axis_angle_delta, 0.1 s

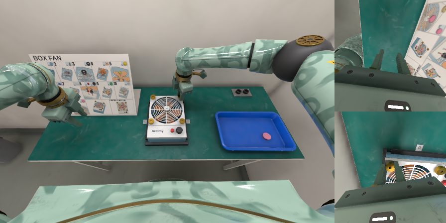R 540 -77 89, 0 0 -100, -95 -30 -1, 22. L 389 342 141, 0 0 -100, 100 -7 0, 36. Base. Camera 153 -1 564, 53 -1 -85, -2 -100 0

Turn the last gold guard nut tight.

right position: 0.0 -0.1 -0.1; rotation: -0.17 0.29 0.94 0.2; gripper: 3.7
left position: 0.0 0.0 0.0; rotation: 0.07 -0.96 0.26 0.1
base: 0.0 0.0 0.0
